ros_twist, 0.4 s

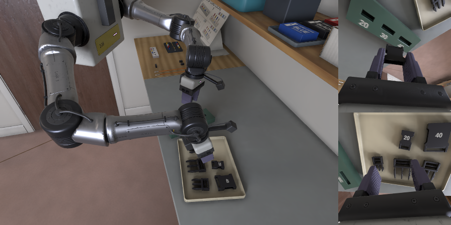R 601 -370 86, 21 27 -94, 55 -83 -12, 62. L 511 -184 138, -9 -10 -99, -32 -94 12, 38. Camera 633 -827 642, -23 72 -66, 96 29 -2

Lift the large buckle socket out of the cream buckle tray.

right_twist: {linear: {x: 0.142, y: -0.125, z: -0.062}, angular: {x: -0.49, y: 0.48, z: -0.29}}
right_gripper: {position: 0.062}
left_twist: {linear: {x: 0.022, y: 0.001, z: -0.050}, angular: {x: 0.17, y: -0.22, z: -0.97}}
left_gripper: {position: 0.028}
